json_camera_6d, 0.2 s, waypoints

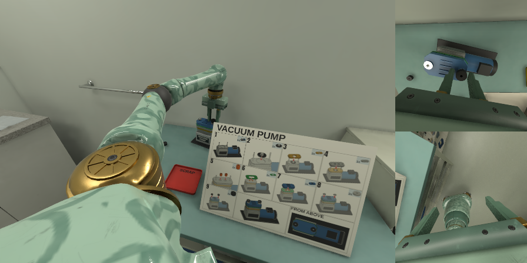R 398 324 103, 0 84 55, 39 50 -77, 110. L 78 -59 733, -1 83 55, 86 29 -42, 32. Base. Head 67 33. Camera 1352, 0 -84 -55
{"right": {"position": [0.398, 0.324, 0.103], "rotation": [0.920, -0.213, 0.328, 0.391, 0.504, -0.770], "gripper": 0.110}, "left": {"position": [0.078, -0.059, 0.733], "rotation": [0.511, -0.472, 0.719, 0.860, 0.287, -0.423], "gripper": 0.032}, "base": [0.000, 0.000, 0.000], "head": [1.169, 0.580]}

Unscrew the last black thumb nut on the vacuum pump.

{"right": {"position": [0.398, 0.324, 0.103], "rotation": [0.920, -0.214, 0.327, 0.391, 0.504, -0.770], "gripper": 0.110}, "left": {"position": [0.078, -0.059, 0.734], "rotation": [0.721, -0.380, 0.580, 0.693, 0.401, -0.599], "gripper": 0.032}, "base": [0.000, 0.000, 0.000], "head": [1.169, 0.580]}
